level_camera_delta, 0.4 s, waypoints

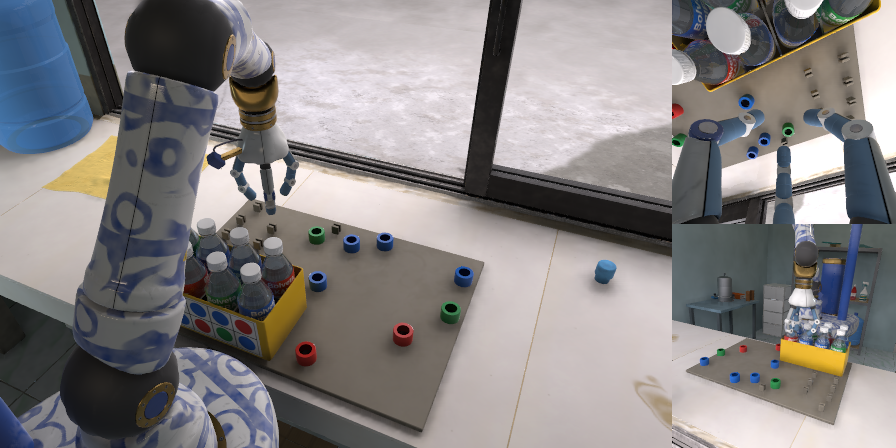R -140 560 774, 0 100 0, -19 0 98, 52, tips 0 -34 146, 29 17 146, -29 17 146. Base. Camera 748, -2 63 78, 100 3 0

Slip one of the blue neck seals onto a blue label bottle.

R637550534501543499501t500500500i500500500m501501500 B500500500
